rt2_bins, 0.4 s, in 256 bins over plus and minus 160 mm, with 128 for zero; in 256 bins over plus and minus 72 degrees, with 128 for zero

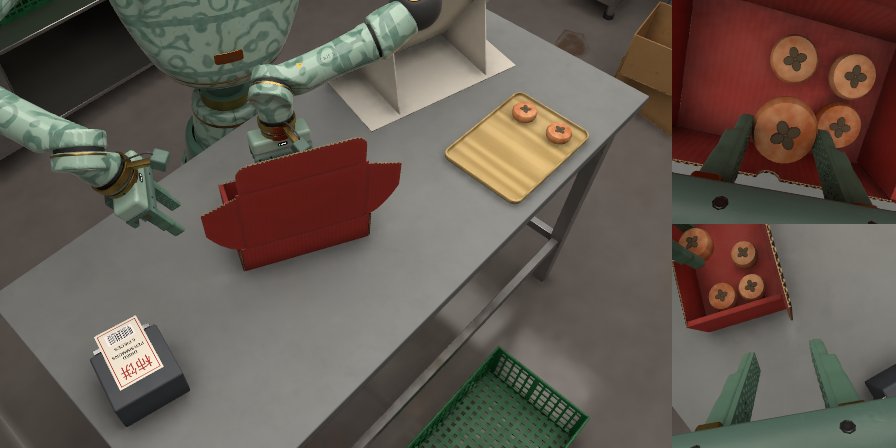R 508 -186 204, 6 47 -88, 100 -8 2, 45. L 405 34 89, 19 0 -98, 1 -100 0, 53. Base. Camera 1238 -153 1113, -55 19 -81, 33 94 0

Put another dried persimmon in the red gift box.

0 128 128 128 128 128 128 151 128 128 88 129 128 127 143 128 128 128
